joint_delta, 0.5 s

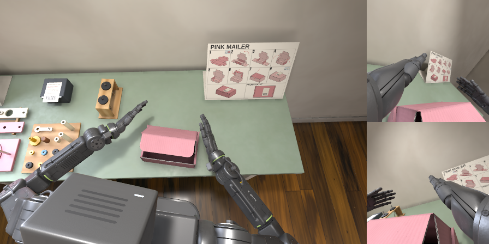R joints -9 47 -29 122 -24 -5 121, 424 -95 216, 27 90 -34, 94 -17 31, 25, tips 46 87 63, 23 120 81, 3 129 86, -15 122 82, -34 103 72. L joints 2 50 -29 121 74 -15 43, 439 89 246, 5 -95 -31, -99 -2 -10, 25, tips 47 -87 62, 22 -120 82, 3 -129 85, -15 -122 81, -33 -103 72. Torso joints 895. Base. Camera 130 -102 1042, 39 6 -92, 14 -99 0

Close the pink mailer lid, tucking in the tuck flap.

R756613191660534165251499t500500500i500500500m500500500r500500500l500499500 L722467394388646205284500t500500500i500500501l500500500 B500500500
